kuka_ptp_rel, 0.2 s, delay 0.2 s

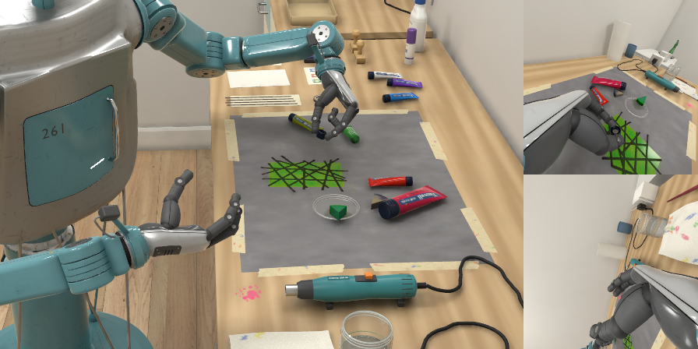R joints 35 19 -21 101 -79 50 -118, 526 -16 212, -25 88 40, 81 41 -41, 66, tips 15 6 124, 21 87 126, 4 88 125. L joints -14 46 49 99 98 -82 16, 379 466 80, 2 -80 -61, -94 -22 25, 7, tips 16 -31 124, 16 -61 125, 7 -44 64. Torso joints 188. Camera 1339 -826 904, -57 65 -50, 75 66 0

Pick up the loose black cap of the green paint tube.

R: PTP_REL {A1 0.17, A2 -1.04, A3 -4.20, A4 0.24, A5 -1.50, A6 -1.51, A7 14.59}
R: GRIP(36.3)
R: SET_thumb({thumb_x 0.0, thumb_y 2.1, thumb_z 0.0})
R: SET_index({index_x 0.0, index_y -2.9, index_z 0.0})
R: SET_middle({middle_x 0.0, middle_y -3.2, middle_z 0.0})
L: PTP_REL {A1 3.94, A2 2.14, A3 -7.73, A4 3.51, A5 1.75, A6 3.19, A7 15.26}
L: GRIP(0.0)
L: SET_thumb({thumb_x 0.1, thumb_y -1.3, thumb_z -0.1})
L: SET_index({index_x 0.1, index_y 1.0, index_z -0.5})
